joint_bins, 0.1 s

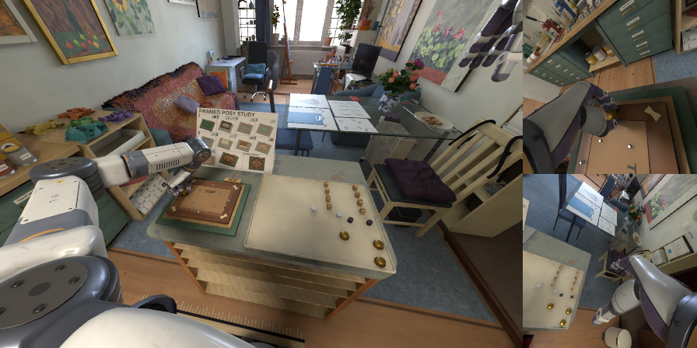R joints 125 30 -81 74 -94 98 -137, 591 -160 543, 0 0 -100, 100 0 0, 96, tips 15 -12 123, 21 106 124, 4 106 125, -13 107 122, -28 104 102. L joints 68 69 -82 87 64 -109 149, 447 545 60, 0 0 -100, 67 -75 0, 16, tips 15 -30 124, 24 -60 125, 6 -62 125, -10 -40 63, -21 -39 57. Torso joints 719. Base. Head 25 41. Camera 127 36 599, 68 32 -66, 42 -91 0

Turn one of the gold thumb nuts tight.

128 128 128 128 128 128 128 255 128 128 128 128 128 128 128 128 128 128 128 128 128 128 128 128 131 127 135 122 132 119 3 127 127 128 128 129 128 128 129 128 128 128 127 128 128 128 128 128 128 128 128 128
